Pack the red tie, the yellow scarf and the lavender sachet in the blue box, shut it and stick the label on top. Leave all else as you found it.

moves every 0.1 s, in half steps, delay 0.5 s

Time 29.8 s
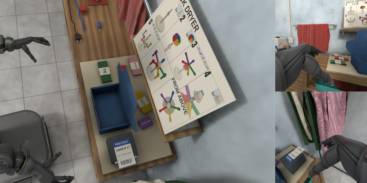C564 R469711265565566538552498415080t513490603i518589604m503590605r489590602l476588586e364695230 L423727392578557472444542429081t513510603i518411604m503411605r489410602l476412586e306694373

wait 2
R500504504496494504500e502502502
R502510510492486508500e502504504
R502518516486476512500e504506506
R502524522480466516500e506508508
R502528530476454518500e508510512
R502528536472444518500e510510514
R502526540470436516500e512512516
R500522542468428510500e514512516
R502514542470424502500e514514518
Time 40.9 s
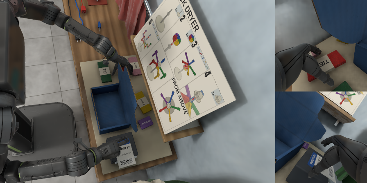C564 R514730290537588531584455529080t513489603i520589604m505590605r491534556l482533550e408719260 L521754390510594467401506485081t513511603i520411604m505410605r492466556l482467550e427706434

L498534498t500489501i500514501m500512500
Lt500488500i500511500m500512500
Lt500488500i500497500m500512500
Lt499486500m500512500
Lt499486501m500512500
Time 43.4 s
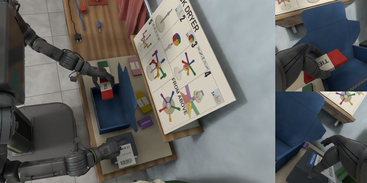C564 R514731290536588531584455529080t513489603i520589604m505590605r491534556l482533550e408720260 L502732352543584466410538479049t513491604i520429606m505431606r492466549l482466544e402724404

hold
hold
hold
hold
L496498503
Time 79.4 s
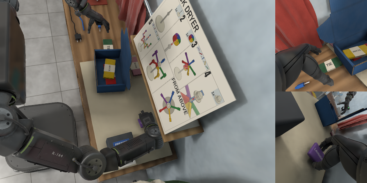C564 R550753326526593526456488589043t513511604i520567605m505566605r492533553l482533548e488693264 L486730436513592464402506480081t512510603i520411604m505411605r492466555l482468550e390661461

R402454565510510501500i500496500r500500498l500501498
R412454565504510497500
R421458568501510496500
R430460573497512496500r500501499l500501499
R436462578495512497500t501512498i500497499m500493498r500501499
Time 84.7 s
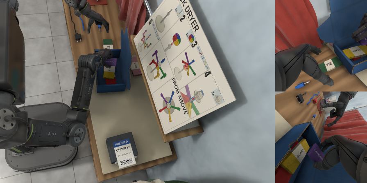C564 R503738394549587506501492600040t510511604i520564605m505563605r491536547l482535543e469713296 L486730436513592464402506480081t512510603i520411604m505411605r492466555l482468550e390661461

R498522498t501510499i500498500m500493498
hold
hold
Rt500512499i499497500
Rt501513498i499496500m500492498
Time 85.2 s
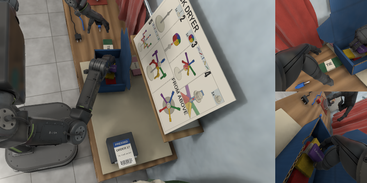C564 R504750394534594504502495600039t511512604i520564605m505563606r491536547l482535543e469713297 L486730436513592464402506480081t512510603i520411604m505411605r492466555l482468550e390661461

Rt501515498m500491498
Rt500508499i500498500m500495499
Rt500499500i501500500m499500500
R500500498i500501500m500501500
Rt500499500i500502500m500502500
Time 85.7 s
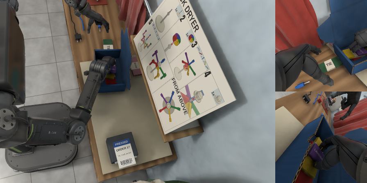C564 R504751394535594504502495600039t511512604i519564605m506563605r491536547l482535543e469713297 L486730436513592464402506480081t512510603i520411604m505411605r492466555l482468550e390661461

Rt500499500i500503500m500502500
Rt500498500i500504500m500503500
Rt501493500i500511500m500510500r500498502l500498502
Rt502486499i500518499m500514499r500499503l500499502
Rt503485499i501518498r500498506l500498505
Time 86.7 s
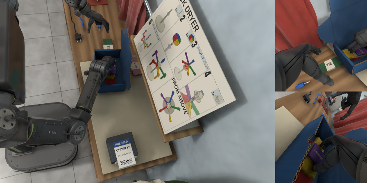C564 R504751394535594504502495600071t511497604i520582604m506578605r491535550l482534546e469713297 L486730437513592464402506480081t512510603i520411604m505411605r492466555l482468550e390661461

R497450496502508500500t499505501l500500501
R495442493506522497500t499504500l500500501
R492442487511532494500
R491448483517536491500t500501500
R495458479521538491500
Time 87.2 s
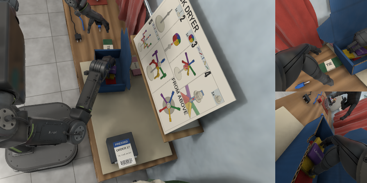C564 R504749394535594504502495600074t513494604i520581605m506580605r492534555l482533549e469713297 L486730436513592464402506480081t512510603i520411604m505411605r492466555l482468550e390661461

R498468474523538493500
R500478470523536493500
R501484467523536495500
R501490467522536497500
R501496467522536499500
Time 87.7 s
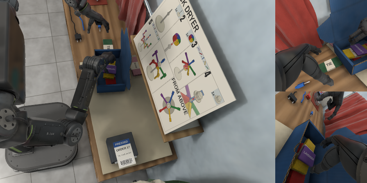C564 R503737391540592505526483595070t513498604i520581605m506580605r492534555l482533550e463716296 L486730436513592464402506480081t512510603i520411604m505411605r492466555l482468550e390661461

R501500467520538501500
R501502467518538501500
R502506469517540504500
R502508469515540504500e457508510
R502510471513540504500e475504508
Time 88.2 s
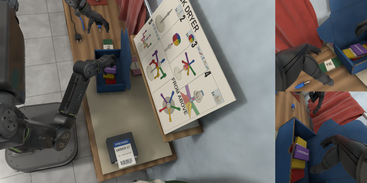C564 R504734385544590509548468582070t513498604i520581605m506580605r492534555l482533550e451722292 L486730436513592464402506480081t512510603i520411604m505411605r492466555l482468550e390661461

R504510475510540503500e489500508
R505510477510542503500e497498510
R503512479508542503500e504496516
R503512481507542503500e509496519
R504512483504542501500e514494524
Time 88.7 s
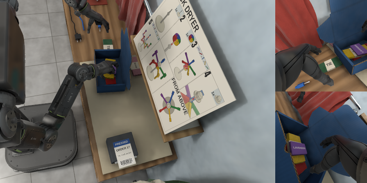C564 R504736378543590508571461558070t513498604i520581605m506580605r492534555l482533550e441725293 L486730437513592464402506480081t512510603i520411604m505411605r492466555l482468550e390661461

R504522485504534499500e520494515
R504546485502520500500e518496499
R503554481e506502487
R503544475e491504483
R502524471e487506480
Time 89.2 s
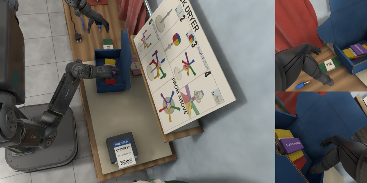C564 R505739374543591499586460530070t513498604i520581605m506580605r492534555l482533550e441724296 L486730437513592464402506480081t512510603i520411604m505411605r492466555l482468550e390661461

R503510467
R502502461500498500500
R505500451
R506500443500496500500
R507500438500496500500r500500501
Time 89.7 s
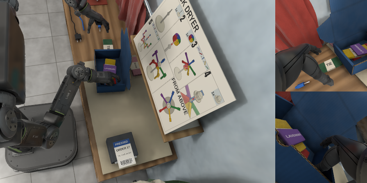C564 R507748369542590496589459522070t513498604i520581605m506580605r492534555l482533550e442724294 L486730436513592464402506480081t512510603i520411604m505411605r492466555l482468550e390661461

R507500434500496500500t498500500m499500500
R508500432500496500500
R507500434500496500500e504492433
R507500434500496500500
R507500434500496498500r500499500 L501500496
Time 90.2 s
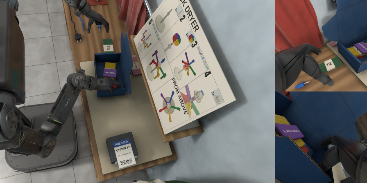C564 R508748358542591497588460524070t514498605i520581605m506581605r492534555l482533550e441725284 L486730436513592464402506480081t512510603i520411604m505411605r492466555l482468550e390661461

R508500432500494498500t497499499 L505506495
R508500432 L508508497
R509500434500496500500 L508510499e508516499
R507500434500496500500 L510512499502500502500e503530495
R507500434500496500500t497500500 L512516496e501542492
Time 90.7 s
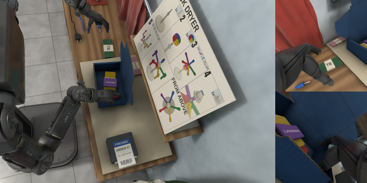C564 R510748345542591499587459527069t514498605i520581605m505581605r492534556l482533550e441723269 L486731436513592464402506480081t512510603i520411604m505411605r492466555l482468550e391661461

R507500434500496500500r500500501 L515520494e502554488
R507500436500496500500t496500500 L517524493e504558485
R506500443500496500500 L523530493502500500500e510564482
R505500449500496500500t496500500m500500501r500501500 L529538494
R505500463 L535544493504500499500
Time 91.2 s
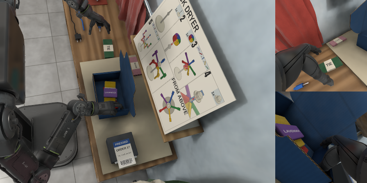C564 R512748329543591500586459530070t513498604i520581605m505580605r492533555l482533550e440719254 L488734436512593465402505480081t512510603i520411604m505411605r492466555l482468550e392665461

L539550490
R498498498t497499500 L539554490
R494492513 L533554491502500502500
R491474522 L523552495
R493450521t501500500m500500499 L512548496502500500500
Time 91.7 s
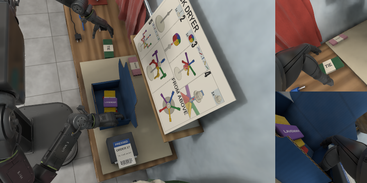C564 R513748318542591502585459533070t512498604i520581605m505581606r492534555l482533550e440713242 L495742435512593466402505480081t512510603i520411604m505411605r492466555l482468550e395680457

R494430515t503501500e523496505 L504538497
R497424507 L498522498
R496438503
R498464500
hold
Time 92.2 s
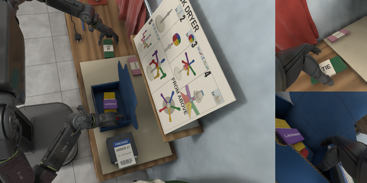C564 R512742321542591502586460532070t510497604i520581605m505580605r492534555l482533550e441714244 L501754434511594467402505480081t512510603i520411604m505411605r492466555l482468550e401692451

R500496498
hold
hold
hold
L500502498t500499501i500501501m500501500
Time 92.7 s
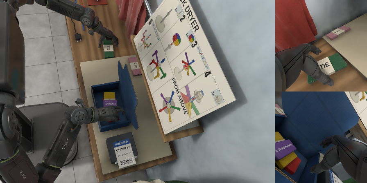C564 R512733322542591502585460533070t513498604i520581605m505581605r492534555l482533550e444713244 L501756434512594467402505480081t512510603i520411604m505411605r492466555l482468550e402694450

L502526500500504500500t500489501i500510501m500507500
L502548502500510500500t500483501i500516501m500512500
L502544502m500513500
Lt500488500i500510500m500512500
L498508498502502500500t499486500i500512500m500512500
Lm500512500
Lt498497500i500499500m500502500
L498506498t499491500i500501500l500500499
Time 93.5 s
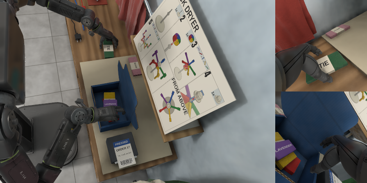C564 R512732322542591502585460533070t513498604i520581605m505581605r492534555l482533550e444713244 L501762434510594467401505484063t512497604i520424605m505420605r492466555l482468550e404695448

L498490498t499485500i500504500m499499500r500500497l500500498
L497468496t499482499i499507499m499502500
L499436494i499508499m499504499l501500498
L496418484t502485499i499511499m500508499r500500498l501500498
L493428452500496500500i499512499r500500498
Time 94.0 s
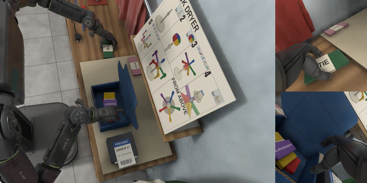C564 R512733322542591502585459532070t513498604i520581605m505581605r492534555l482533550e444713244 L501762435510594467401505485053t514496604i520431606m506431605r492466555l482468550e405695448

L492452418500492500500r500500498l500500498
L490476390500490500500
L488488376500490500500t501484498i500509499m500505499r500500498l500500498
L487494370500490498500
R498498498 L488498372500488498500
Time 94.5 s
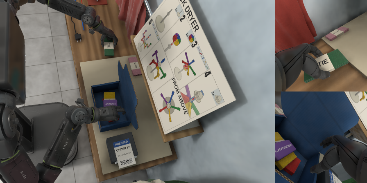C564 R512732322542591502585459533070t513498604i520581605m505581605r492534555l482533550e444713244 L501750432510594467401505484049t513492605i520432605m505431605r492466551l483467547e402691452

L488506389500490500500t502484498r500499498l500499499
L491516410498492500500
L494514444
hold
L497502494i499510499r499499499l500499499
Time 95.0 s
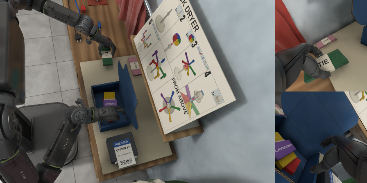C564 R512733322542591502585460532070t513498604i520581605m505581605r492534555l482533550e444713244 L499748408513594468403505477048t513492605i520432606m505431605r492466549l482467545e400704440

hold
hold
hold
hold
L498524500
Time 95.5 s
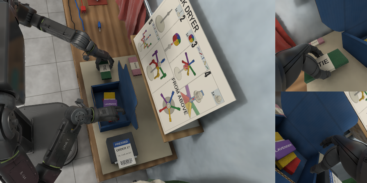C564 R512732322542591502585460532070t513498604i520581605m505581605r492534555l482533550e444713244 L498750393514594468404505473048t514492604i520432606m505431605r492465548l482466544e400712431

L498546500
L498552498
L498538498
L498522500
hold
L498502500
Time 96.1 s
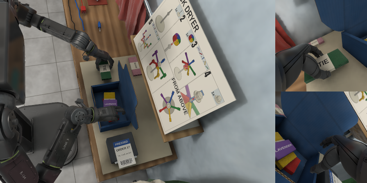C564 R512732322542591502585460532070t513498604i520581605m505581605r492534555l482533550e444713244 L498752393514594468404505473048t514492604i520432606m505431605r491465547l482465543e399712430

hold
hold
R508480475507490491500t500505500i500494500m500495500 Lt500492500i499505500m500502500
R517460449516480482500 Lt500499500i500499500m500500501
R525440432521472475500t500505500i500495500m500495500 L498498498t500501500m500499500
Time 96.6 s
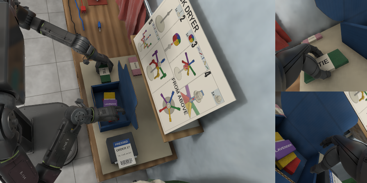C564 R512732322542591502585459532070t513498604i520581605m505581605r492534555l482533550e444713244 L498759393514594468404505473048t515492604i520432606m506431605r491465547l482465543e399713429

R532430427525470474500t500501500i500499500m500499500 L498492498t500502500i500499500m500498500
R545424431525470476500t500506500i500496500m500497500r500500499l500500499 L500478498t500501500i500498500m500497500
R555424435525470476500t500502500i500498500r500499500l501500500 L499458496502500498500t500502500i500497500m500497500
R567436446525472474500t500504500i500497500 L494434473506500485500t499507500i500491500m500492500r500500502l500500502
R570450455523476475500t500499500i500501500 L488418445512502472500t499512500i500487500m500487500r500501503l500501503
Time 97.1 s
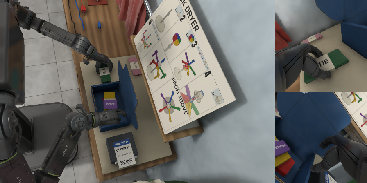C564 R515727315549586513578450537060t513503605i520575605m505576605r492534555l482533550e443704232 L498759393514594468404505473051t515494604i520430606m506431605r491465547l482465543e399713429

R550472471516484482500i500501500 L487408427513504462500t499514498i500487499m500485500r500501506l500501505
R522486485509492491500t500499500i500501500 L491406424514504458500t499509498
L496408428512504456500t499504499i500495499
L500408429512502456500r500500502l500500501e485526438
L506408428512504456500l501500501
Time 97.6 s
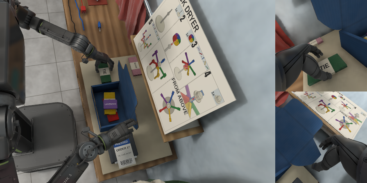C564 R529711303558571540558429541053t513507605i520572605m505573605r492533556l483533550e441688219 L497749389521594471404513474069t514502605i520420606m506421605r491465549l482466545e397714427

L511406426512506456500m499499500r500500502
L517404423512508458500
L523404422512508458500l500500501
L526408426514510458500
L526416432516510457500l500501501
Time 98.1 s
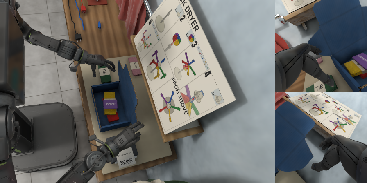C564 R532709301560567544554426540054t513506605i520573605m505573605r492533556l483533550e440690220 L498728373549585480413546479081t513511603i520411604m506411605r491466554l482467549e392720414

L524426440516508457500e540508468
R498498502 L521436450514506458500e543504490
L519446461514506458500e539500502
L520458471514504460500e535500505
L534476487510504472500e541498504
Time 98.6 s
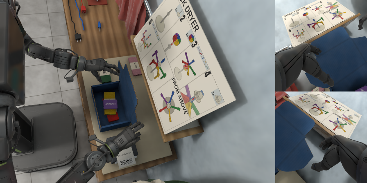C564 R532710301560567544554426540054t513506605i520573605m505573605r492533556l483533550e440690220 L505705354575564485434575492081t513511603i520411604m505410605r491466555l482467550e399725400

L553492500e549498503
L562506511e551496503
L557516514e546494510
L532526510e527494516
L503534504e499498510
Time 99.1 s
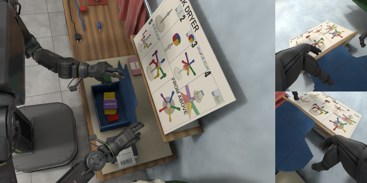C564 R532710301560567544554426540054t513506605i520573605m505573605r492533556l483533550e441690220 L512695347589543488457590503081t513511603i520411604m505410605r491466555l482467550e408725398

L475530496e474504500
L456522488e456506492
L447522485e450504489
L447528485i500507503e446504490
L452538491i500510504e446502492
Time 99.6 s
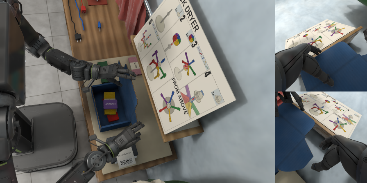C564 R532710301560567544554426540054t513506605i520573605m505573605r492533556l483533550e440690220 L520700349590542487458591503081t513511603i520409604m505410605r491466555l482467550e415724400

L459548494i499513505e449500495
L472558500i498518507m500503501e452498493
L485568506i497522509m500506502
L495570511i497524509m500507502
L495562511i497519506m500502501
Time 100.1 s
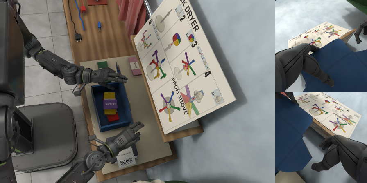C564 R531709301560567544553426540054t513506605i520573605m505573605r492533556l483533550e441690220 L510703346590541487459591503081t513511603i521400599m505407604r491466555l482467550e405725399

L484548512
L466530517i498508502m500498500
L444510530501498504500i499504501m500499499
L432490546501496510500i499501500
L440472573503494522500i499499500
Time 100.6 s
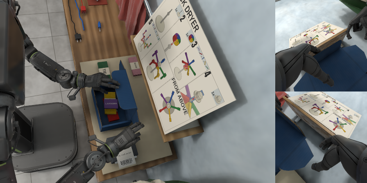C564 R532710301560567544554426540054t513506605i520573605m505573605r492533556l483533550e441690220 L506716346590542487458591503081t513511603i520416606m505412606r491466555l482467550e398725400

L455458597505492532500i499498499e439468553
L475452607507492537500i500496499e485464589
L493456604507492537500i500495498e526458613
L519468592506496527500i501493498e549462602
L544478583i501494498e556466581
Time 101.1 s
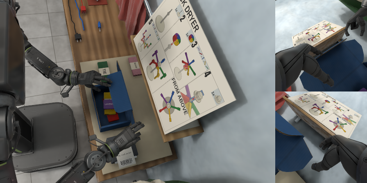C564 R532710301560567544554426540054t513506605i520573605m505573605r492533556l483533550e441690220 L496718354587547489453588503081t513511603i519420607m505411605r491466555l482467550e387721407

L569486573i501495498
L578490566
L559492544500498500500
L527496522
hold
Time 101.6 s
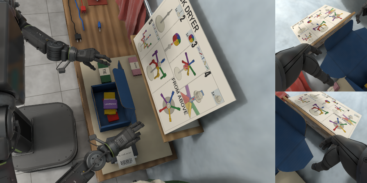C564 R532710301560567544554426540054t513506605i520573605m505573605r492533556l483533550e441690220 L497710378574567495434575504081t513511603i520414605m505410605r491466555l482467550e391713428

hold
hold
hold
hold
L498500502
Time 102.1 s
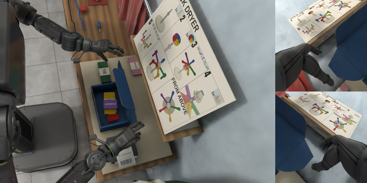C564 R532710301560567544554426540054t513506605i520573605m505573605r492533556l483533550e440690220 L507709385574567495433574504081t513511603i520415606m505410605r491466555l482467550e399710433

R498498502 L498500502
hold
hold
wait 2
Re497508505
Re490520512
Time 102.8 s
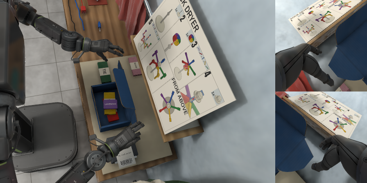C564 R532709301560567544554426540054t513506605i520573605m505573605r492533556l483533550e441690220 L507709385574567496433574504081t513511603i520415606m505410605r491466555l482467550e399710433

Re484528516
Re482530519
Re483530521
Re483530521
Re483532523
Re482534527
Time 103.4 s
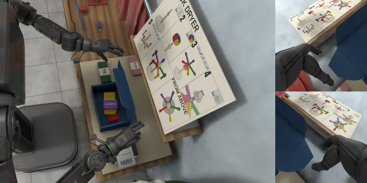C564 R532709301560567544554426540054t513506605i520573605m505573605r492533556l483533550e439693222 L507709385574567496433574504081t513511603i520415606m505410605r491466555l482467550e399710433

Re481538533
R498498500500500500500e478544542
R498500500e473554554
Re470564573
Re468574600
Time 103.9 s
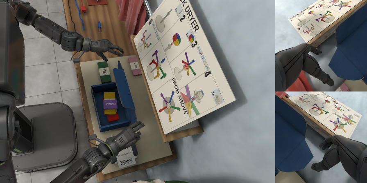C564 R532709301560567544554426540054t513506605i520573605m505573605r492533556l483533550e435700226 L507709385574567496433574504081t513511603i520415606m505410605r491466555l482467550e399710433

Re470580628
Re479564618
L498500500
hold
hold
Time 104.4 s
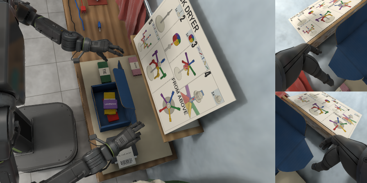C564 R532710301559567544554426540054t513506605i520573605m505573605r492533556l483533550e429712240 L507709385574567496433574504081t513511603i520415606m505410605r491466555l482467550e399710433

R498498498
hold
R505500503 L504500501t500497501i500501500m500504500
R528506514 L531506508t500491501i500507499m500510500
R552514525e550508527 L556512512t500489501i500509499m500513500
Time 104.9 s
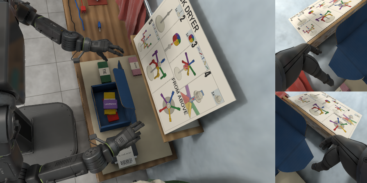C564 R532710301560567544554426540054t513506605i520573605m505573605r492533556l483533550e426720255 L507710385574567496433574504081t513511603i520415606m505410605r491466555l482467550e399710433

R565520529e559508532 L570516512t500488500m500512500
R559520530 L566518509t500496500m500506501
R535512529 L546514497t500495500i500503500m500504500
R508506525 L520506485t500495500i500505500
R484500514 L493500481t500490500i500507500m500504499r500500498l500499498
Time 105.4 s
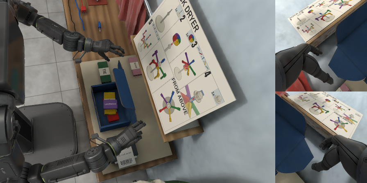C564 R536711303560567544554426540054t513506605i520573605m505573605r492533556l483533550e431721257 L511711386574567495433574504069t513503605i519423606m505420605r491466555l482467550e403711433

R470500504 L477500481t500498500i500501500m500501500r500501500l501500500
R464500499 L469500480t501501500i500498500m500499500
R462502501 L469500478t503503500r500500501l500500501e484502498
R462502505501500504500t505501500 L470502476497502505500t505501500e490500501
R463504509501498510500 L474502473493502509500
